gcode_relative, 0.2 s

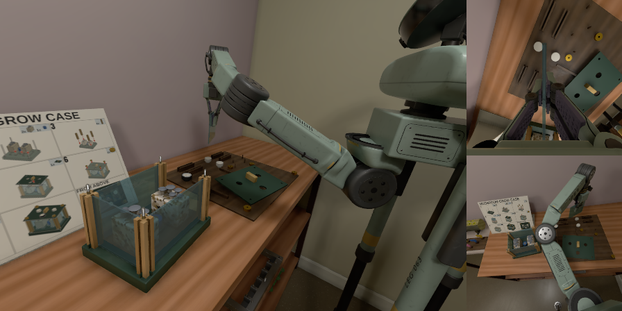R 743 -228 214, 1 -1 -100, -98 -21 0, 3. Base. Camera 401 586 395, 27 -90 -34, -94 -32 11

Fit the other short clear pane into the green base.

G91 G1 X-8.5 Y44.5 Z11.4 A0.3 B0.0 C10.6 S0.0
